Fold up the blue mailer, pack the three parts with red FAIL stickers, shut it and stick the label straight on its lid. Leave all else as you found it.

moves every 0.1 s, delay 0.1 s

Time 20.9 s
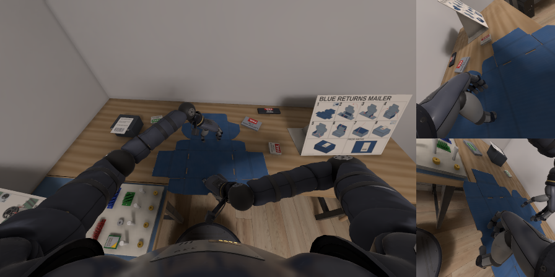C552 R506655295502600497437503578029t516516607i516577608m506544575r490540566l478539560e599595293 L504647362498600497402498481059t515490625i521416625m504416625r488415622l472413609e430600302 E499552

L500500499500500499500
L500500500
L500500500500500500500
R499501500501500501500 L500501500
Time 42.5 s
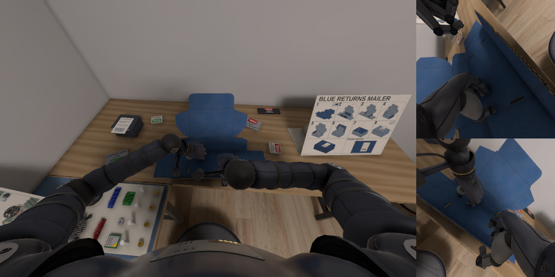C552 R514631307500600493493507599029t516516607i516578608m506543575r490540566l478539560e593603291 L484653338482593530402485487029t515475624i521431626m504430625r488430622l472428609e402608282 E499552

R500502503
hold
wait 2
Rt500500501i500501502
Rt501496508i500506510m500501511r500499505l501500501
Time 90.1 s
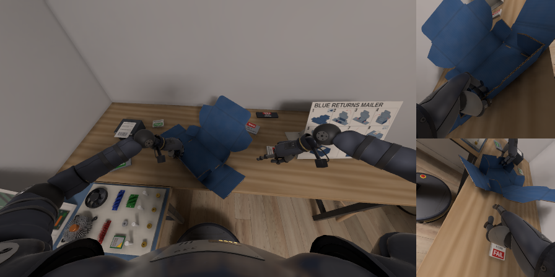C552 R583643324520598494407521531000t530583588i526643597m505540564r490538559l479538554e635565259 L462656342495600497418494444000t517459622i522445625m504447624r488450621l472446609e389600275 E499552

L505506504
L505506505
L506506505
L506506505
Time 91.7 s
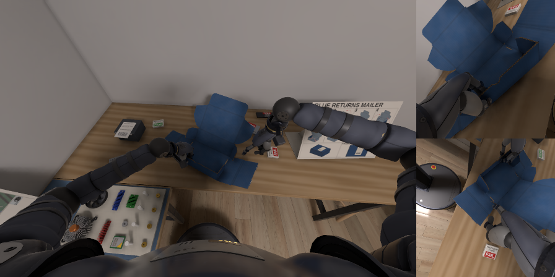C552 R559624326556580477426561529000t530583588i526643597m505540564r490538559l479538554e616566293 L476655334496600494439493421000t517458622i522445625m505447624r488450620l472447609e396609273 E499552

R478493502496501489500 L514500485500489500500
R488496500 L514500485500488500500
L514500485500488500500
R501500499500500500500 L514500484499488501500
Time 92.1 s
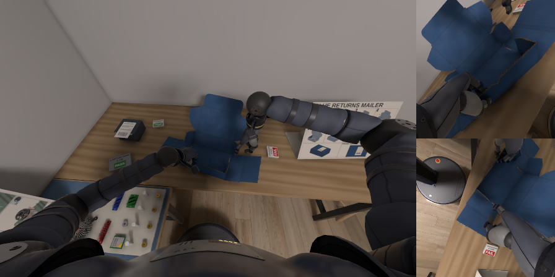C552 R552622327565570473435571527000t530583588i526643597m505540564r490538559l479538554e608566300 L482655327498600494454494412000t516458622i520445625m505447624r488450620l472447609e402615269 E499552

L514500484499488501500
L514500485500488500500
L514500486500488500500
L514500485500488501500
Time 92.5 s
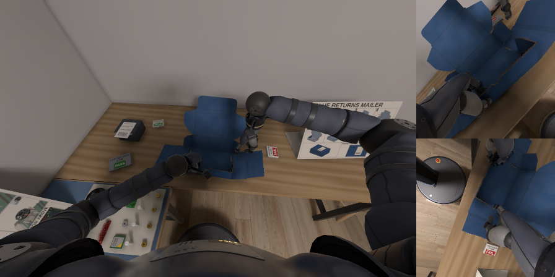C552 R552622327566570473435571527000t530583588i526643597m505540564r490538559l479538554e608566300 L489655320499600493472493404000t516458622i520446625m505447624r488450620l472447609e410621267 E499552

L513500486500489501500
L508500491500493500500
hold
hold
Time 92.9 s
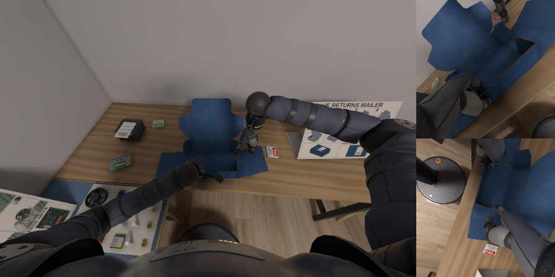C552 R552622327565571473435571527000t530583588i526643597m505540564r490538559l479538554e607566300 L492655316499600493483493402000t516458622i520446625m505447624r488450620l472447609e415624265 E499552

hold
R489507502500499500500 L500500500
R478514504 Lt501474487
R466521506500498500500
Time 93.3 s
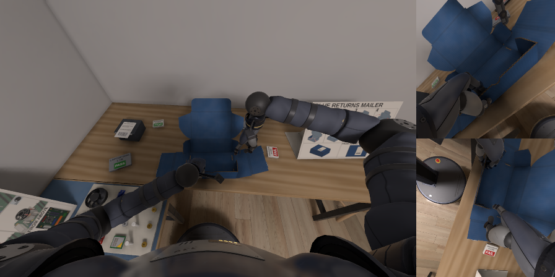C552 R548625328566571473435571526000t530583588i526643597m505540564r490538559l479538554e603568303 L492655316499600493483493402000t516458622i520445625m505447624r488450620l472447609e415624265 E499552

R461526506500497500500e467512518
R468531504500497500500
R480533503501498500500
R491536501
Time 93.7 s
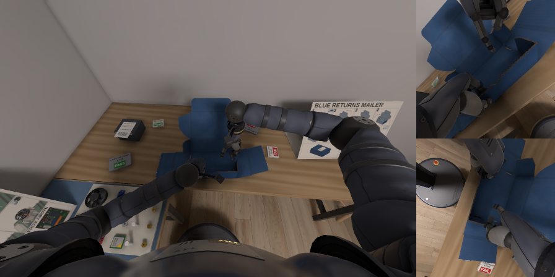C552 R536635329567570475434571524000t530583588i526643597m505540564r490538559l479538554e592574308 L492655316499600493483493402000t516458622i520446625m505447624r488450620l472447609e416624265 E499552

R498536500
R500529500 L500502500
R500521500 L500504500
R500515500
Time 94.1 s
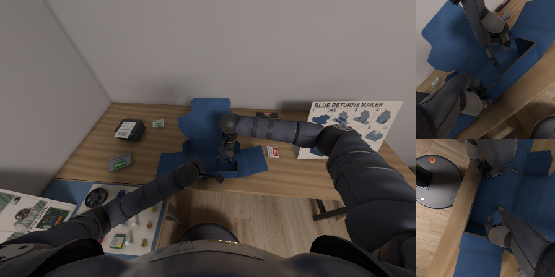C552 R534648330567570476434571524000t530583588i526643597m505540564r490538559l479538554e589580307 L492655316499600493483493402000t516458622i520446625m505447624r488451620l472447609e415624265 E499552

R500512499
R500506500 Lt500474487i499523488m500508495
Ri500501499
Ri501502498
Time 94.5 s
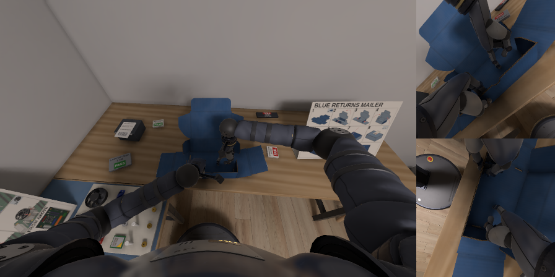C552 R534652330566572476433570525000t530583588i526642598m505540564r490538559l479538554e589582307 L492656316499600494483493402000t516459622i521446625m504448624r488451620l472447609e415624265 E499552

hold
Lt500479491i498517492m500505497r500503499
Ri501503497 Lt500493498i499506498m500502499r500501500
Ri501504496 Lt500501500i501499500m500499500r500499500l500499500
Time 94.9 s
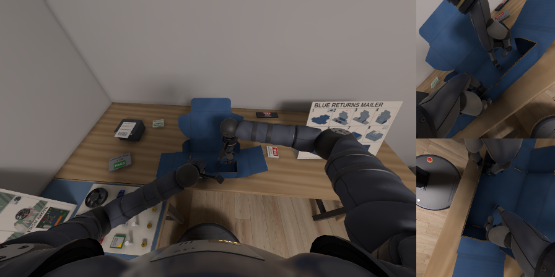C552 R534652330565572476432569525000t530583588i527643598m505540564r490538559l479538554e590582307 L492655316499600493483493402000t515460623i517446625m504448624r488451620l472447609e415624265 E499552

Ri501504495 Lt501502499i504497500m500498500r500498500l500497500
Ri501504494 Lt501502499i501496500m500496500r500496500l500496500
Ri501504494 Lt501503499i501496500m500495500r500495500l500495500
Lt500513501i501488500m500487501r500483501l499485500
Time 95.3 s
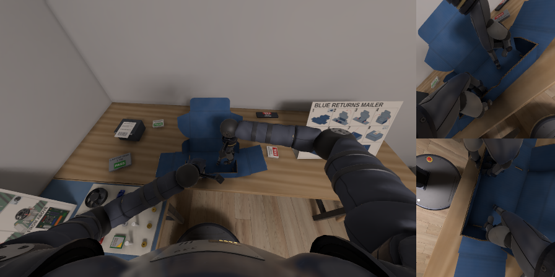C552 R534652330566572476433570525000t530583588i527645595m505540564r490538559l479538554e590582307 L492656316499600493483493402007t516465622i521441625m504443624r488446620l472442609e415624265 E499552

Ri501504494 Lt500521501i501484500m500485501r500479501l499482500
Ri502504494 Lt499520501m500485501l500484500
Ri502504494 Lt499508501m500491501r500491500l501491500
Ri502504494
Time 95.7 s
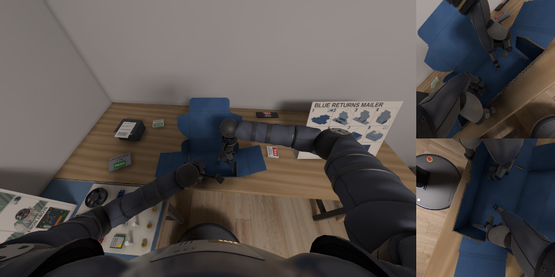C552 R534652330566571476433570525000t530583588i528647592m505540564r490538559l479538554e589582307 L492656316499600493483493402042t515484624i521426625m504427625r488427621l472425609e415624265 E499552

Ri501504493 Lt500497501
Lr500499500
Ri499502496
hold
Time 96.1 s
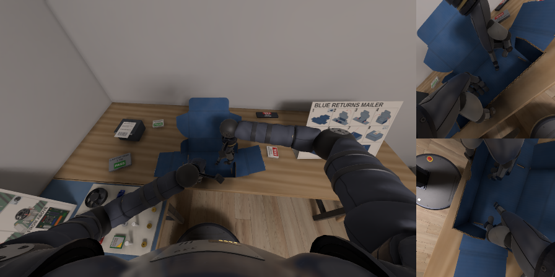C552 R534652330566571476433570525000t530583588i528649589m505540564r490538559l479538554e589582307 L492656316499600493483493402040t515481625i521426625m504426625r488425621l472423609e415624265 E499552

Ri498502496 L500500497499498500500
L500499494500495500500
L500499494500496500500e501501498
L500500495
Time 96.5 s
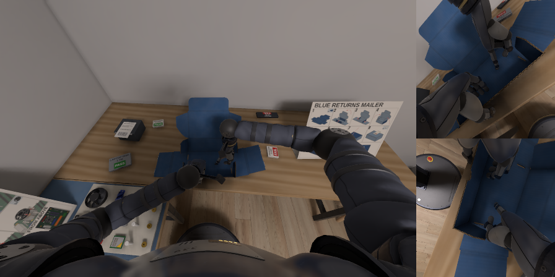C552 R534652330566571476433570524000t530583588i526649589m505540564r490538559l479538554e589582307 L492655314500600493487493401040t515481625i521426625m504426625r488425621l472423609e416625264 E499552

Ri501502497 L499500495
Ri502501498 L500500495
Ri503500499 L500499495
Ri503497505 L500495495
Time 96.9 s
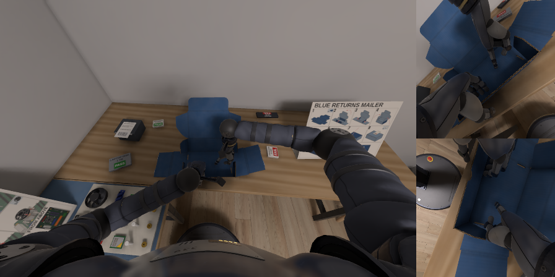C552 R534652330566571476433570525000t530583588i527650587m505540564r490538559l479538554e589582307 L492655312500600493487493401040t515481625i521426625m504426625r488425621l472423609e416625263 E499552

Ri502489513 L500483493
Ri501489514 L500470492500501500500
Ri499489513 L498463497500505499500
Ri497490511 L496464505501509499500
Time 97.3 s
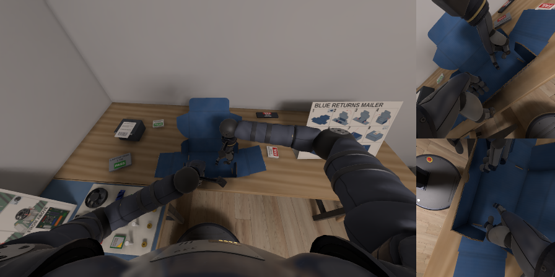C552 R534652330565572476433570525000t530583588i529643597m505540564r490538559l479538554e589582307 L492642310500600493482493402040t515481625i521426625m504426625r488425621l472423609e416624265 E499552

Ri495490510 L493475512501514498500
Ri494492509 L491487515501517497500e473483510
Ri494495505 L490493516502518496500
Ri495500500 L490494517502519496500
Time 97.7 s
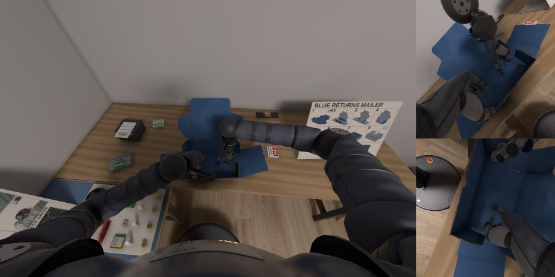C552 R534652330565572477432569524000t530583588i525639603m505540564r490538559l479538554e590582307 L488637316503600495458497409040t515481625i521426625m504426625r488425621l472423609e407618270 E499552

Ri497505494 L491494517502519496500
Ri500507492 L491494517502519496500
Ri503506492 L491495516502519496500
Ri505506492 L490495516501519496500
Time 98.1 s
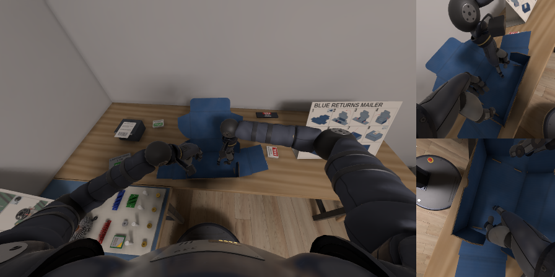C552 R534652330565572476432569524000t530583588i525643597m505540564r490538559l479538554e590582307 L484634323507600497434502425040t515481625i521426625m504426625r488425621l472423609e396610272 E499552

Ri506505492 L490495516501518496500
Ri507505493 L490495517502518496500
Ri505503496 L491496516502519496500
Ri501497505 L490497516502519496500
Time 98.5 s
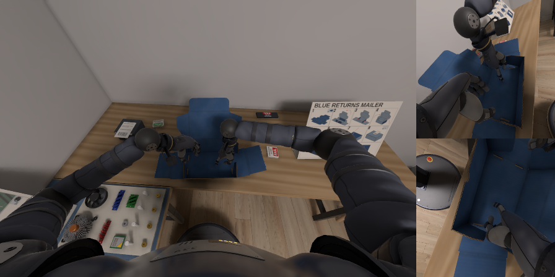C552 R534652330566571476433570525000t530583588i531648591m505540564r490538559l479538554e590582307 L481632329511599496418507443040t515481625i521426625m504426625r488425621l472423609e391603274 E499552

Ri497496506 L490499516502519496500
Ri494495507 L490501516502519496500
Ri491493509 L491503516502519496500
Ri490491510 L492504516502519497500
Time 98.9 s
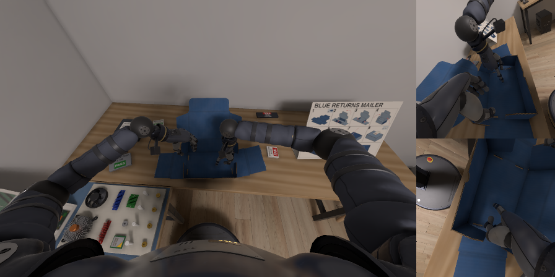C552 R534652330566572476433570524000t530583588i527645595m505540564r490538559l479538554e590582307 L477632336516599495406514468040t515481625i521426625m504426625r488425621l472423609e391600278 E499552

Ri491489511 L492505516502519497500
Ri495493507 L491505517502519496500
Ri501496503 L491505517502519496500
Ri507500499 L491505517502519497500
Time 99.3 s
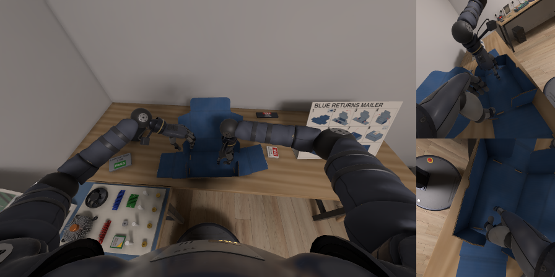C552 R534652330565572477432569525000t530583588i521640600m505540564r490538559l479538554e590582307 L473634344520598493402520499040t515481625i521426625m504426625r488425621l472423609e396599284 E499552

Ri513503495 L491506516502519497500
Ri513506492 L491505516502519497500
Ri513506492 L491505517502519497500
Ri508503496 L491505516502518497500
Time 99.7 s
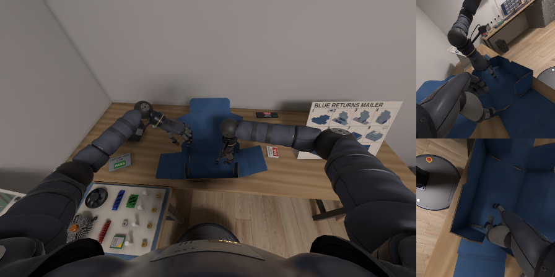C552 R534652330565572476433570525000t530583588i533645594m505540564r490538559l479538554e590582307 L469636350523597489406525523040t515481625i521426625m504426625r488425621l472423609e404597293 E499552

Ri501499502 L492504514502516497500
Ri492496506 L494503511502512498500
Ri487496506 L497502506501507500500
Ri487494508
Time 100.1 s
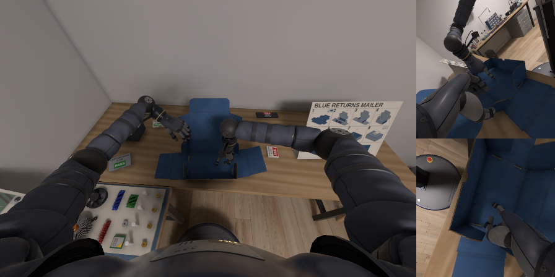C552 R534652330565572476432570524000t530583588i528645595m505540564r490538559l479538554e590582307 L467638354524596487412527540040t515481625i521426625m504426625r488425621l472423609e412594300 E499552

Ri487493508
Ri488492508
Ri492493506
Ri499498501
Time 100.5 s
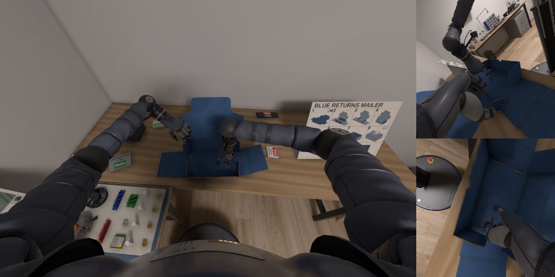C552 R534652330565572477432569524000t530583588i518640600m505540564r490538559l479538554e590582307 L467638354523596487412526540040t515481625i521426625m504426625r488425621l472423609e412594300 E499552

Ri509503496
Ri513505494
R502501501i513507491 L501503501t500494500i500504500m500505500r500504500l500504500
R502495504499499498500i513507490 L503512502500499499500
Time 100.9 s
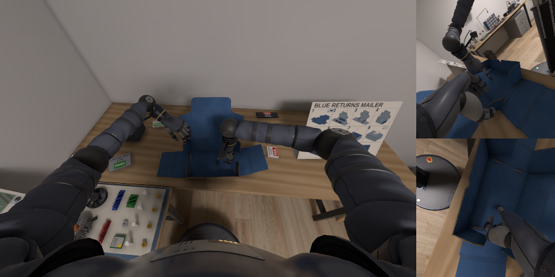C552 R534652330565572476433570525000t530583588i528645595m505540564r490538559l479538554e589582307 L467638354523596487412526540038t515480625i521426625m504427625r488426621l472424609e412594300 E499552

R502484507499498498500i511504493 L505520502m500505500r500504500l500504500
R502467507i500499502 L506522501t500495500i500504500m500505500r500504500l500505500
R504455504500499500500i493496507 L506519499t500495500m500505500r500504500l500505500
R512453502501500502500i491496507e518475499 L505518498t500495500i500504500m500505500r500504500l500505500
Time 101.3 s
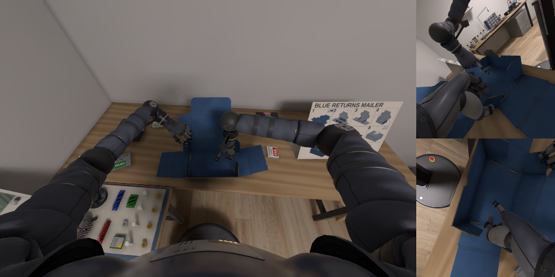C552 R535640332567571477433570523000t530583588i533647592m505540564r490538559l479538554e591576308 L469647354524596487412527539025t515473625i521432625m504434625r488431621l472430609e416597300 E499552

R523460500501500505500i494497504e529478491 L504516497t500495500i500504500m500505500r500504500l501506500
R538478501502499509500i497498502e544486477 L503510498t500495500m500505500r500504500l501506500
R551495501503499512500e554493463 Lt500495500i500504500m500505500r500504500l500506500
R558501501504499513500 Lt500495500i500504501m500505500r500504500l500506500
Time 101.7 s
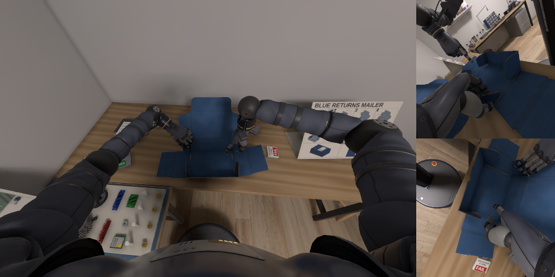C552 R553630333556581481423559525000t530583588i527643597m505540564r490538559l479538554e609569299 L471651354524596487412527539012t515466625i521437625m504441625r488437621l472438610e418598300 E499552

R558502501504499513500 Lt500495500i500504500m500505500r500504500l500506500
R557503501504499513500 Lt500495500i500505500m500505500r500504500l500506500
R556505502504499512500 Lt500495500i500506500m500505500r500504500l500506500
R554512504504499511500 Lt500494500m500505500r500504500
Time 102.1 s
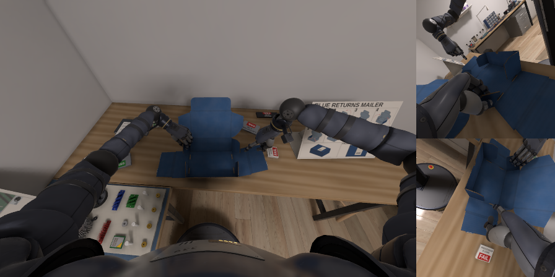C552 R574631334542590487414544527000t530583588i527643597m505540564r490538559l479538554e627567278 L470651354524596488412527539003t515462625i521442626m504446626r488441621l472445610e418598300 E499552

R552520505504499510500 Li500506500r500504500
R550526505503500510500 Lt500499499i500506499m500501499r500504500
R547528505503500509500 Lt501482493i499509497m501505497r500508500l500503500
R538532504503500508500 Lt504468484i498515493m501509495
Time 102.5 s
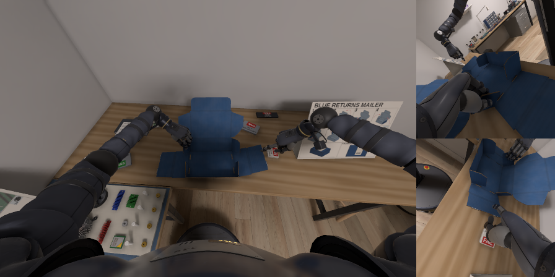C552 R594642336528596491409529528000t530583588i527643597m505540564r490538559l479538554e632567266 L470651354524596488412527539000t515461625i522446626m504447625r488447622l472448610e417598300 E499552

R525535502502500506500e499508499 Lt505459476i498519490m501511494
R508534501501499504500e496509505 Lt505461477i498520490m501512494r501505497
R492528500501499503500 Lt505462478i499522489r501506497
R479511499
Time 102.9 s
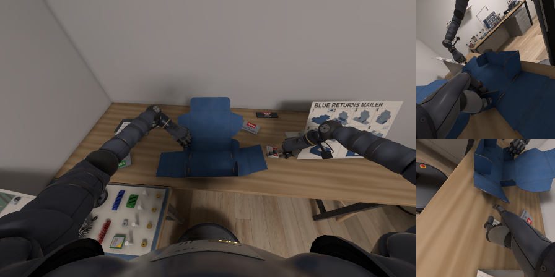C552 R598656337520598493407521528000t530583588i527643597m505540564r490538559l479538554e631571267 L470651354524596488412527539000t517457624i522445626m507447626r488451621l472450610e417598300 E499552

R472493499 L500500499502499500500m499513493r501504498
R473480500 L501501494508497502500
R476475499 L503502490514495504500
R477473499 L504503487516494505500
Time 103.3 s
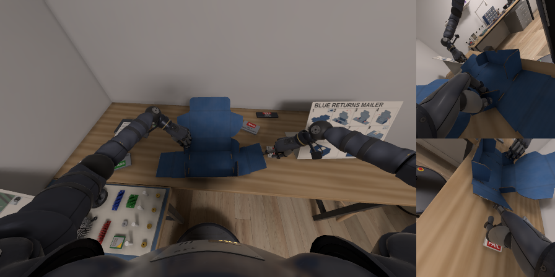C552 R587648337521598494407521528000t530583588i527643597m505540564r490538559l479538554e631570268 L471651352521598502410518538000t518457624i521445626m509448625r488451621l472450610e411601294 E499552

R476475499500500501500 L504504486517493505500
R474479500i500501500 L504504487517493505500e472506473
R475483500500500502500 L504505488517493504500e476504475
R484490500 L505506488517493503500
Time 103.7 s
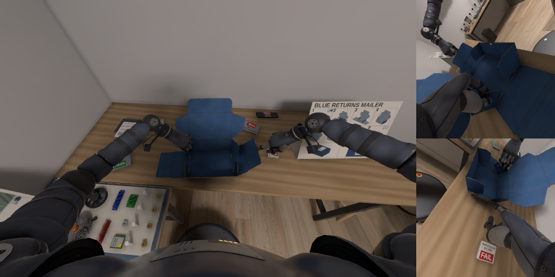C552 R577640337519598494406520528000t530583588i527643597m505540564r490538559l479538554e631569269 L473653348512595528405503531000t518457624i521445626m508448625r488451621l472450610e400604283 E499552

L505507488517492503500t502463478m497514492r500502499
R499500500i500503496 L505508489517492502500
Ri500504494 L505509490517492502500m498513493
Ri500504494 L504509491517492501500m503509495r501503499
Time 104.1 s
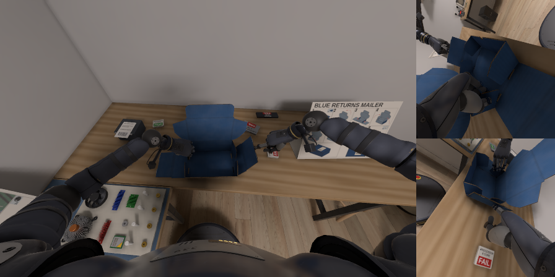C552 R576640337518598494406519529000t530583588i527646594m505540564r490538559l479538554e630568270 L475655344504585552402493519000t516457624i521444626m501449625r488451621l472450610e394607273 E499552

Ri501504494 L504509492516493501500
Ri501501498 L503510494512495501500
R498499498i501497503 L503510496508497500500
R491498493501500501500i500493508 L501510498
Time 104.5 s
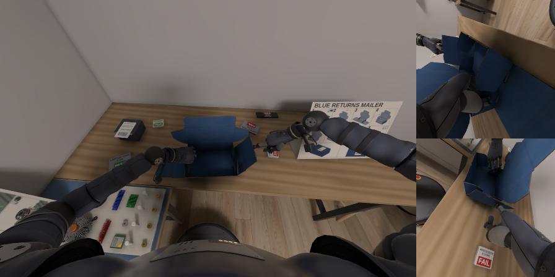C552 R576639336519598494406519529000t530583588i527646593m505540564r490538559l479538554e630568270 L476657343501576565401491512000t516457624i521444626m504448625r488452621l472450610e393611264 E499552

R482497487501500503500i500491510 L500512499500499500500m501511494r500502499
R477498485501500504500i500494507
R476499487501500504500i500496506 Lt505462477r500503498
R475501488501500504500i502501500
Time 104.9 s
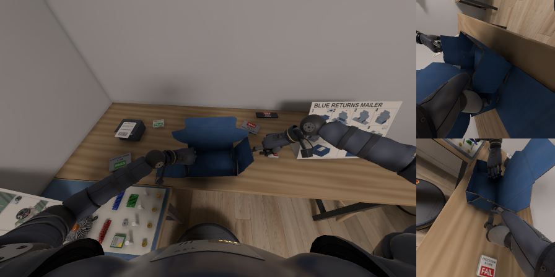C552 R568639331514599496406515529000t530583588i525634606m505540564r490538559l479538554e631569268 L476658343500574567401491510000t516457624i521444626m505449625r488452621l472450610e394612264 E499552

R476502490501500504500i504510491
R484501494i506511489
Ri507511489
Ri507508491
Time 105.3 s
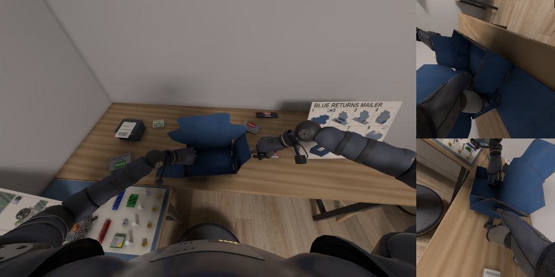C552 R562639328511599497405511530000t530583588i527639602m505540564r490538559l479538554e631569268 L476657343501574567401492510000t517458624i521444626m505450625r488454619l472450610e394612264 E499552

Ri505504494
R500500501i503505494
R508500501499499499500i501505494
R517500501499499497500i499505493 L501512499497499502500
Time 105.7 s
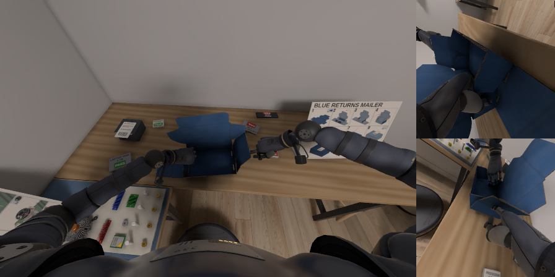C552 R564639328512599496405513530000t530583588i528642599m505540564r490538559l479538554e632569267 L476657343501574567401492510000t517458624i520444626m505450625r488454619l472450610e394612263 E499552

R522501502499499496500i497505494 L502509499497495502500
R523501503499499496500i496505494 L503505499496490501500
R522503502499499497500i496505494e503492496 L503502499495487501500
R521505501499500497500i498504494e502494497 L504499500495486501500
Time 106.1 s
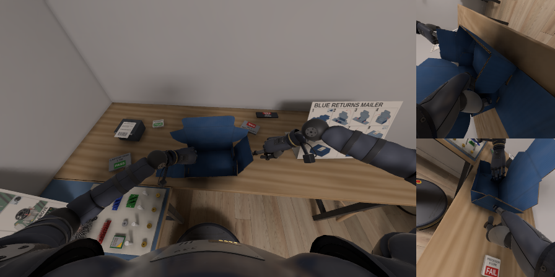C552 R574640328517598495406518529000t530583588i524646594m505540564r490538559l479538554e633567264 L477657342490577563401491496000t517457624i521444626m505448625r488452620l472450610e398616261 E499552

R521507500499500497500i501504494 L504498502494485501500
R519508499499500498500i505504494 L506496505493485500500
R513505501i509504494 L507497506494485501500
R504502501500500499500i509503494 L509498506496484501500t504463478i498522490r501504498
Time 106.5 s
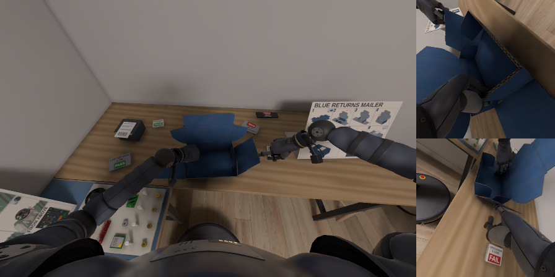C552 R581642328520598494406521529000t530583588i530649590m505540564r490538559l479538554e634566263 L479656344477582553404488476000t517457624i521444626m505448625r488452620l472450610e407622262 E499552

R500500500i504501497 L509499505497484502500
Ri499500499 L508499504497485502500
Ri493502497 L504500503498491501500
Ri490504494 L502500501
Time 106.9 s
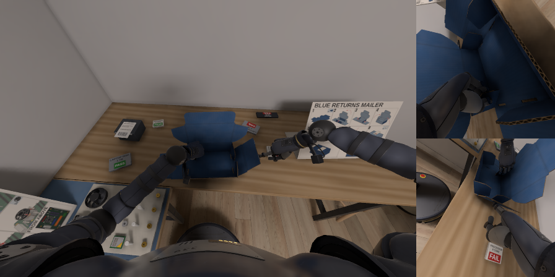C552 R581642328520598494407521529000t530583588i529647592m505540564r490538559l479538554e634566263 L481656345467583545409486460000t518457624i523444626m505448625r488452620l472450610e418626263 E499552

Ri489504493
Ri493504493
Ri500503495
Ri509502496
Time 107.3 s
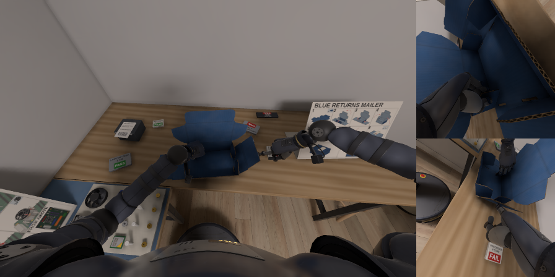C552 R581642328521598494407521529000t530583588i519650587m505540564r490538559l479538554e634566263 L481656345467583545410486460000t518457624i523444626m505448625r488452620l472450610e418626263 E499552

Ri513499501
Ri512496505
Ri512496504
Ri507499500
